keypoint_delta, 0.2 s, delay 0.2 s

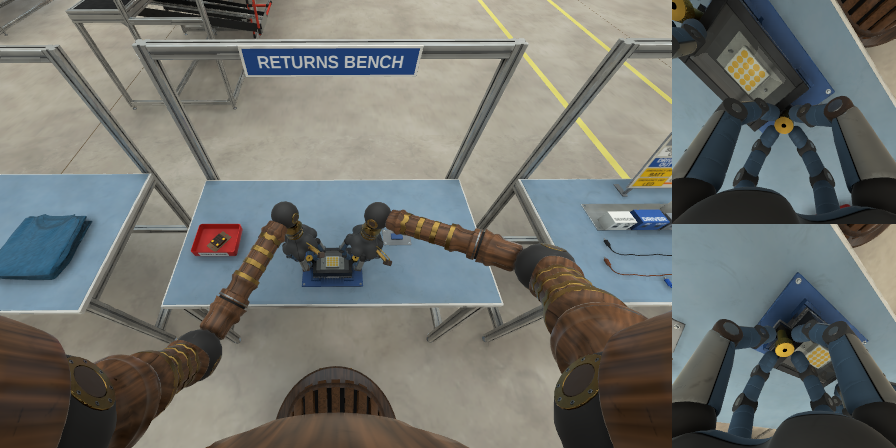R 77 940 482, -17 99 1, -98 -17 10, 36, tips 0 -28 179, 28 0 179, 0 28 179, -28 0 179. L -103 939 481, 18 98 0, 7 -2 -100, 25, tips 0 23 176, 23 1 176, 1 -22 177, -23 0 177. Base. Camera 1024, 0 83 56, 100 0 0

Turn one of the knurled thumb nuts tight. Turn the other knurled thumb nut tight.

R501500501482497538515503460t500501500i498500499m500498499r502500499 L501500500527495520472504481t500501501i498499499m499501499r502500499 B500500500
